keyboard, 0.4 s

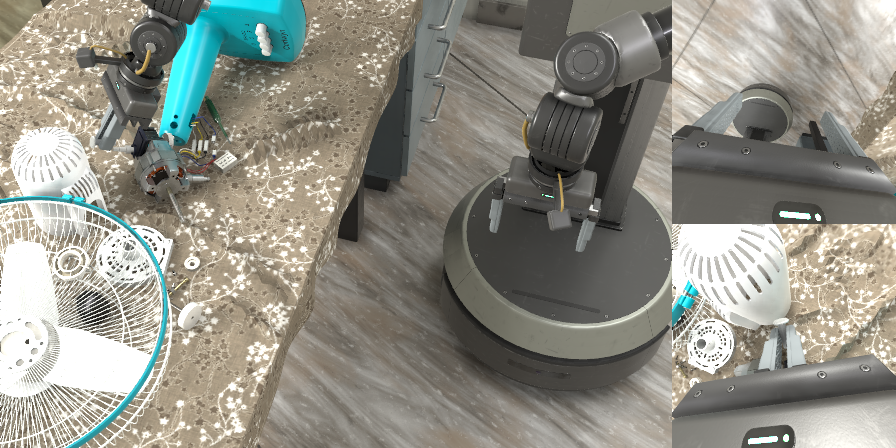R -389 1064 1013, -53 82 -23, -42 -1 91, 9. L 266 1017 780, 0 100 0, -96 0 30, 110. Camera 1160, -1 79 62, 100 2 0

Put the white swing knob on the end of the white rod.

R> a9 f15 x4
